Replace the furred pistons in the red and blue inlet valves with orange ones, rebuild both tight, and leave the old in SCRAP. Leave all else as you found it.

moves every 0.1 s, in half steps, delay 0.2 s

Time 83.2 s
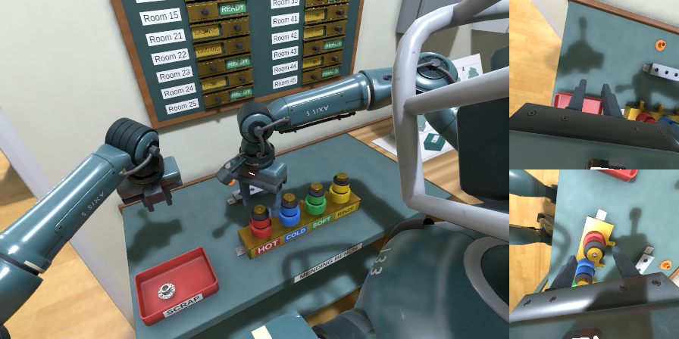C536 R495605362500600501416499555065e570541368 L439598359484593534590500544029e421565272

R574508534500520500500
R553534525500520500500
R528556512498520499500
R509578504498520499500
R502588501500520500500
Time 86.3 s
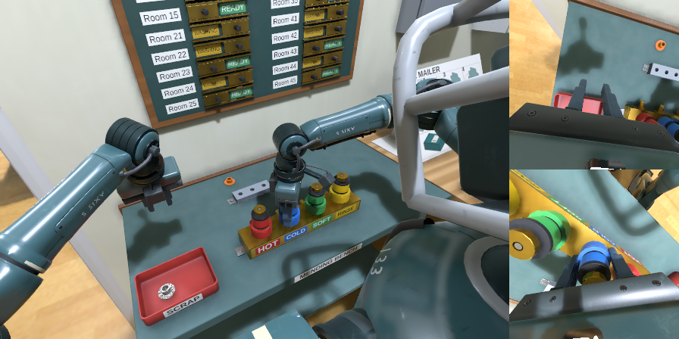C536 R512623370501600501486502401053e586557380 L439598359484593534590500544029e421565272

R497500498496384502500
R497500498496384502500
R497500498496384502500e499510502
R497500498498384503500
R500500497499384502500
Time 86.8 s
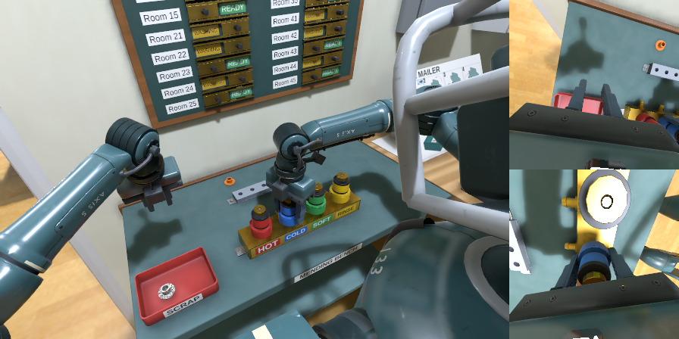C536 R512623370500600501579500438053e586562381 L439598359484593534590500544029e421565272

R500500497499384502500
R500500497500384503500
R500500497499384504500
R500500497499384504500e502504501
R500500497498384503500
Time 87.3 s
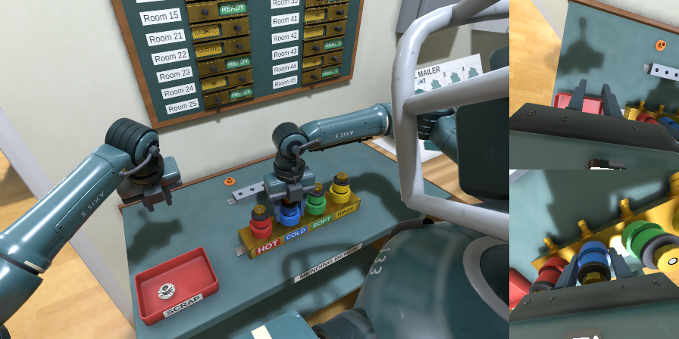C536 R512623370501600500596499527053e586565382 L439598359484593534590500544029e421565272

R501500498498390503510
R501500498498428503508
R500500500498478503500
R498500499499540502500
R500500500498588499500
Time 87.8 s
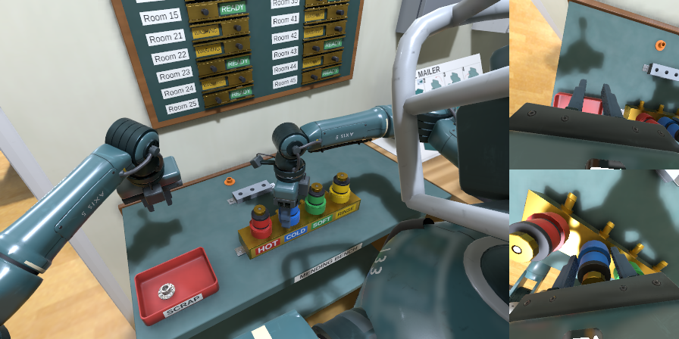C536 R512623370501600501526499597063e586566382 L439598359484593534590500544029e421565272

R500500500498610499500
R500500500500616497500
R500500500500616497500
R500500500500616497500e500484497
R500500500498616499500
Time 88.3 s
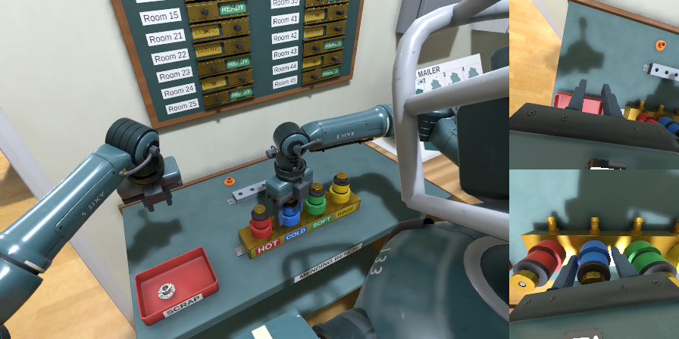C536 R512623370500600500583500556061e586566382 L439598359484593534590500544029e421565272

R498498499500616500500
R500500500501616498500
R500500500500614497500
R500500500498614499500
R500500500498616499500e498482496
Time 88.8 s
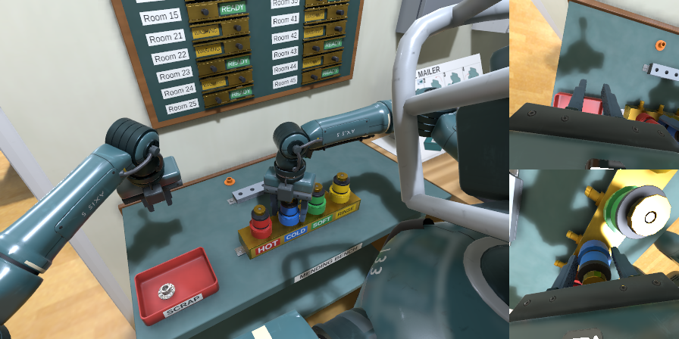C536 R512623370500600500590500456061e586562381 L439598359484593534590500544029e421565272

R500500500500616497500
R500498500500616497500
R500500500500616500500
R500500500500616500500
R500500500500616497500
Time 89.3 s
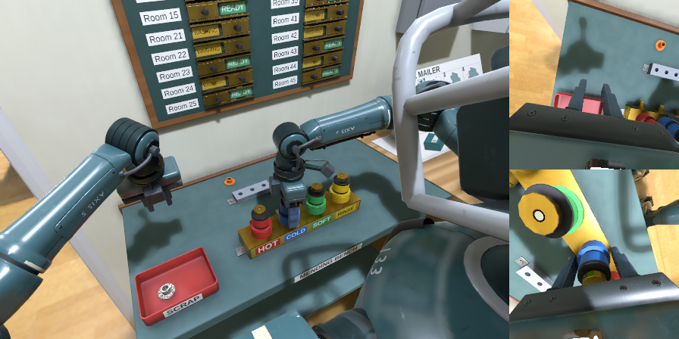C536 R512623370500600500508500400061e586558380 L439598359484593534590500544029e421565272

R498500499500616497500
R500500500500616497500
R501500498498614499500e499476492
R500500500498614499500
R500500500500616497500
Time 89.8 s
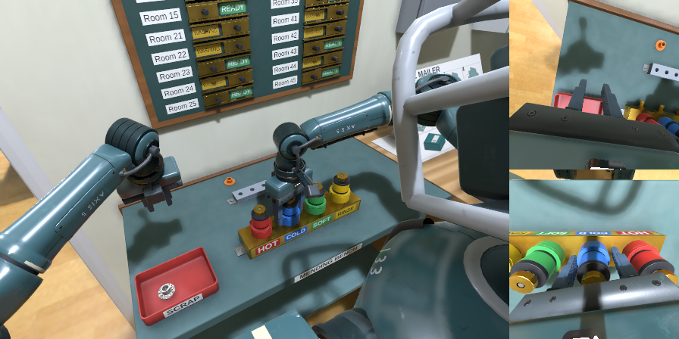C536 R512623370500600500417500444061e585555379 L439598359484593534590500544029e421565272

R500500500500616497500
R500500500500608497484
R498500499500568500500
R500500500500524500500
hold
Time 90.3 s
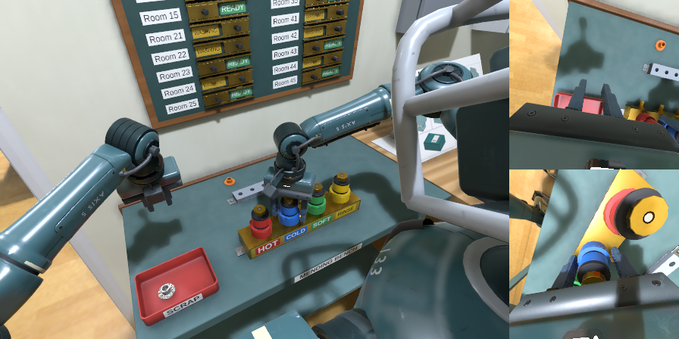C536 R512623370500600500409500542057e584549377 L439598359484593534590500544029e421565272

hold
hold
hold
R500500500500452500500
R500500500500406503500
R500500500500386503500
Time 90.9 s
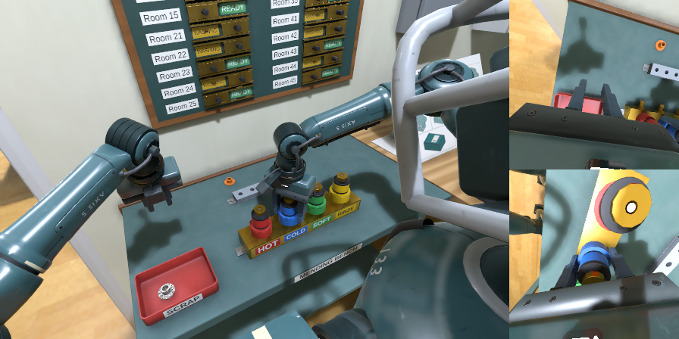C536 R512623370500600500413500548053e584548377 L439598359484593534590500544029e421565272

R500500500500386503500
R500500500499384504500e507516507
R499500502499384504500
R497500500498384506500
R497500500498384506500
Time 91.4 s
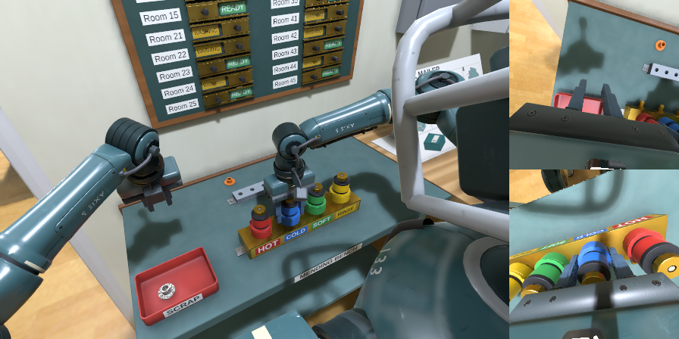C536 R512623370502600500413502450053e585553379 L439598359484593534590500544029e421565272

R497500500498384506500
R498498499497384505500
R498498499497384505500e507512505
R497498498497384505500
R497498498496384502500
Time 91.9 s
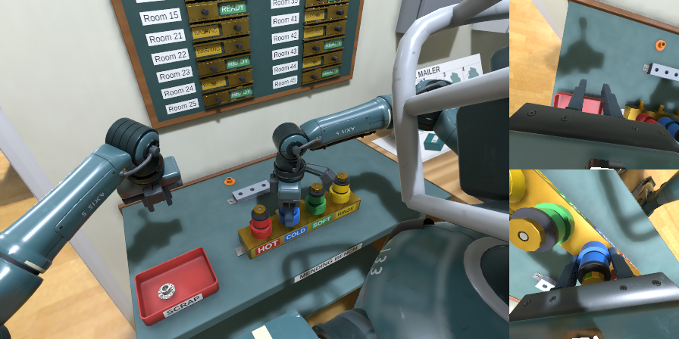C536 R512623370501600502489502401053e585558380 L439598359484593534590500544029e421565272

R497498498496384502500
R498498496496384502500
R500498497496384502500
R500498497499384502500e499510502
R500498497499384502500
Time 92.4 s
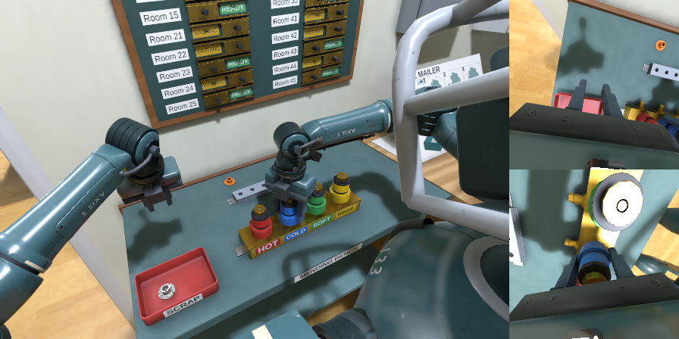C536 R512623370500600501586500450053e586562381 L439598359484593534590500544029e421565272

R500498497500384503500
R500498497500384503500
R500498497499384504500e502504501
R500500497499384504500
R501500498499384504500
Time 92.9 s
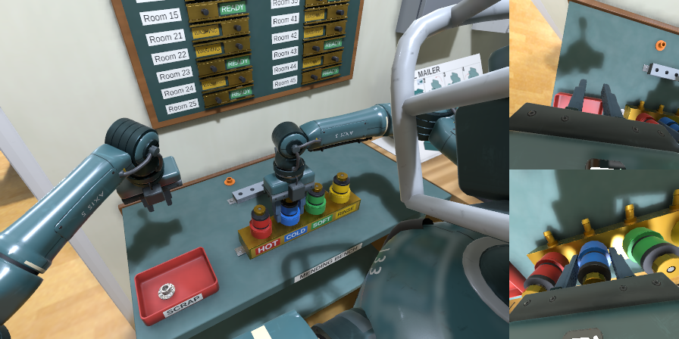C536 R512623370501600500587499550053e586565382 L439598359484593534590500544029e421565272

R502500497498390503510
R502500497498428503508
R501500498498478503500
R500500500499540502500
R500500500498588499500
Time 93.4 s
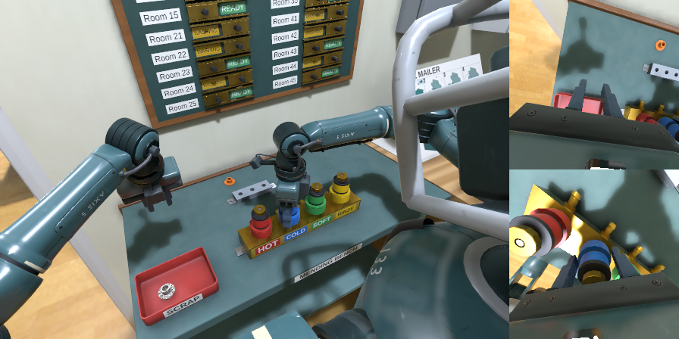C536 R512623369500600501523499597062e586567382 L439598359484593534590500544029e421565272

R500500500500610497500
R500500500500616497500
R500500500500616497500e500482497
R500500500498616499500
R500500500498616499500
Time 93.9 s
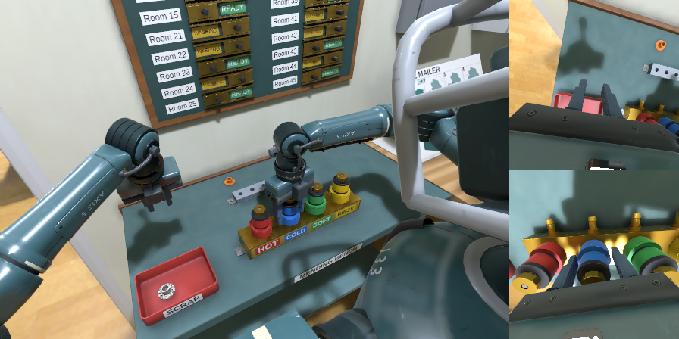C536 R512623369500600500586500550061e586566382 L439598359484593534590500544029e421565272

R500500500498616499500
R500498500500616497500
R500498500500616497500
R498500499500614497500
R500502500501614498500
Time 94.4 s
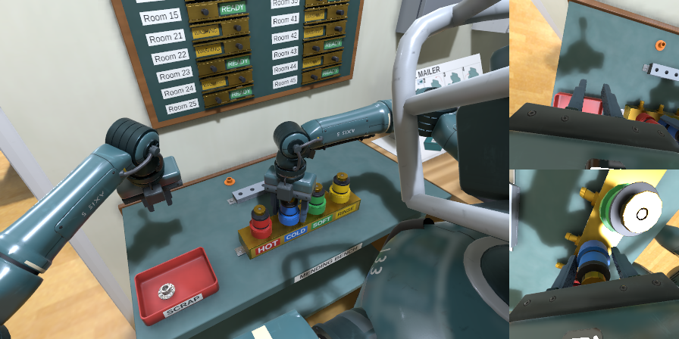C536 R512623370500600500587500450061e586562381 L439598359484593534590500544029e421565272

R500500500501616498500
R500498500498616499500e501480496
R500500500498616499500
R500500500500616497500
R500500500500616497500
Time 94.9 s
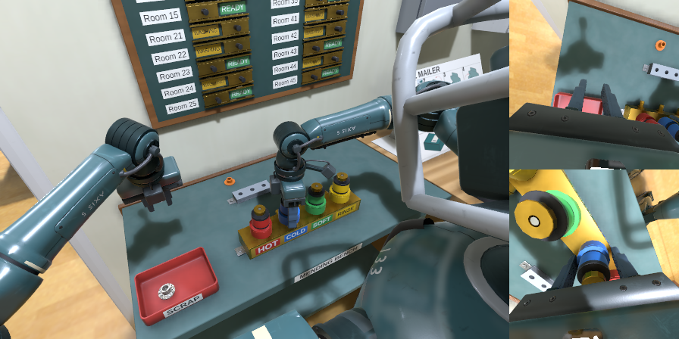C536 R512623370500600500501500400061e586559380 L439598359484593534590500544029e421565272

R499500502501616498500
R500500500500616500500
R501500498498614499500
R500500500498614499500e496476492
R498500499500616497500
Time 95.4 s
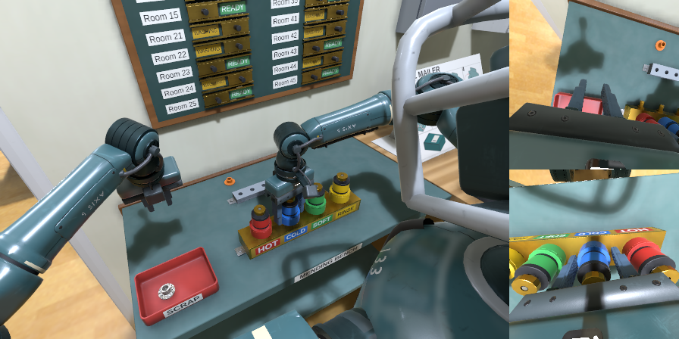C536 R512623370500600500413500450061e586555379 L439598359484593534590500544029e421565272

R498500499500616497500
R500500500500608497484
R500500503500568500500
R500500500500524500500
hold
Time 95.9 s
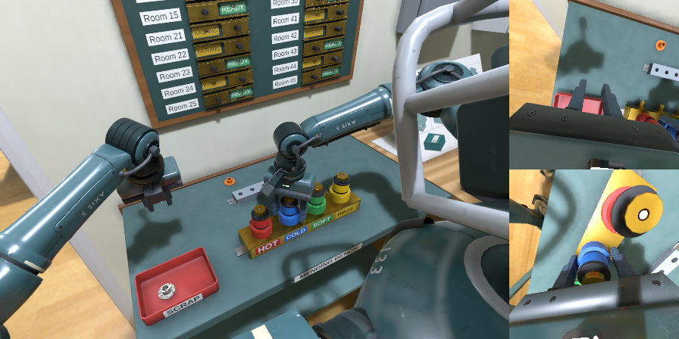C536 R512623370500600500408500538059e584549377 L439598359484593534590500544029e421565272

R500500500500498500500
hold
hold
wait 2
R500500500500454500500
R500500500499406502500
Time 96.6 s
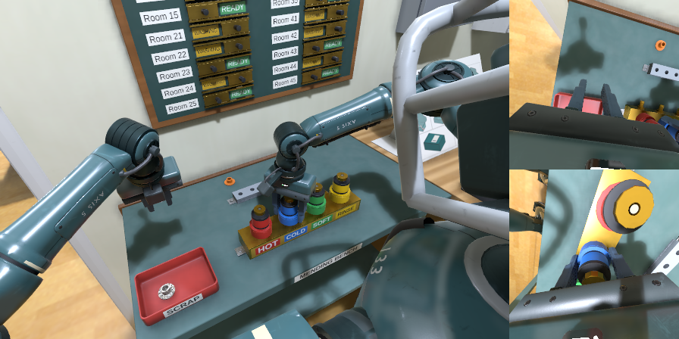C536 R512623370500600500412500548053e584548377 L439598359484593534590500544029e421565272

R500500500500386503500
R500500500500384503500
R500500500500384503500
R497500500499384504500e507512505
R497500500499384504500
